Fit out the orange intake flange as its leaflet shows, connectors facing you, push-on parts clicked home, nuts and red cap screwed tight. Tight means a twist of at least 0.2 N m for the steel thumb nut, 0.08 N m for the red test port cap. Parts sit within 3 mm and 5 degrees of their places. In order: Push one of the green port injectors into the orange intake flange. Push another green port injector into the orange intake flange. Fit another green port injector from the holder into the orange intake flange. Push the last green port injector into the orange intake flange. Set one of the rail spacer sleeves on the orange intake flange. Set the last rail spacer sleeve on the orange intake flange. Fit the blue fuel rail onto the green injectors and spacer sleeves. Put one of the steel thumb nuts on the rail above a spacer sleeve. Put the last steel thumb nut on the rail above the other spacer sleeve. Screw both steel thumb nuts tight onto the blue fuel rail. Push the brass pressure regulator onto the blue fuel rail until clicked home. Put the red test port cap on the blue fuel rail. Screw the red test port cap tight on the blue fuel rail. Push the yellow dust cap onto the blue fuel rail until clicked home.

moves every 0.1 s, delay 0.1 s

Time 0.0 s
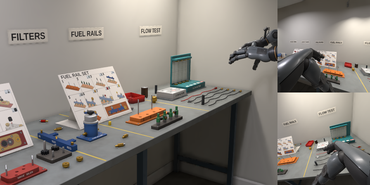C513 R669563784441565451441507580096t517487622i529606624m506607625r482607621e766600784 L619556633470564571591542500096t517513622i529394623m506393625r482393621e725546543

hold
R500498500 L500498500
R500494500e500494500 L500494500e500494500
R500489500e500489499 L500489500e500488500
R500484500e501484499 L500484500e500483500
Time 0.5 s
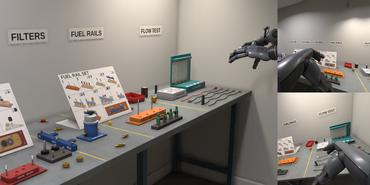C513 R669561784441565451441507580096t517487622i529606624m506607625r482607621e766599784 L619554633470564571591542500096t517513622i529394623m506393625r482393621e725545543

R501479499e500480500 L501479500e500480500
R501475500e499476502 L501475500e500478500
R500474500e498475503 L500474499e500478500
R500477500e499478501 L500477500e500479500
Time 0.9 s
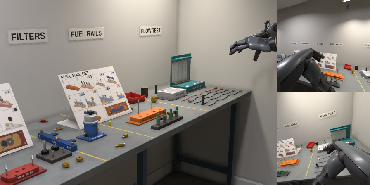C513 R669551784441565451441507580096t517487622i529606624m506607625r482607621e766590784 L619544633470564571591542500096t517513622i529394623m506393625r482393621e725537543

R500480500e500480500 L500480500e500479500
R500480500e500480500 L500480500e500480500
R500481500e500481500 L500481500e500481500
R500482500e501481499 L500481500e500481500
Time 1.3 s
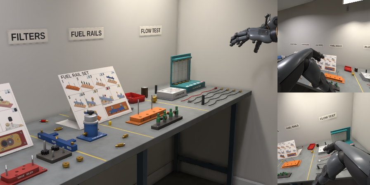C513 R669541784441565451441507580096t517487622i529606624m506607625r482607621e766581784 L619535633470564571591542500096t517513622i529394623m506393625r482393621e725528543

R500481500e501480499 L500480500e500480500
R500479500e500479500 L500479500e500479500
R500478500e499479500 L500479500e500479500
R500479500e500479500 L500479500e500479500
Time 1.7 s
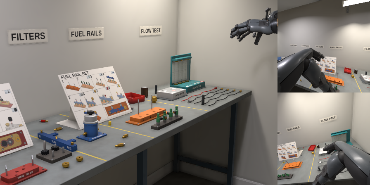C513 R669533784441565451441507580096t517487622i529606624m506607625r482607621e766572784 L619526633470564571591542500096t517513622i529394623m506393625r482393621e725519543

R500479500e500479500 L500478499e501479500
R500480500e500480500 L500480499e501480500
R500480500e500480500 L500480500e500480500
R500481500e500480500 L500481500e500480500
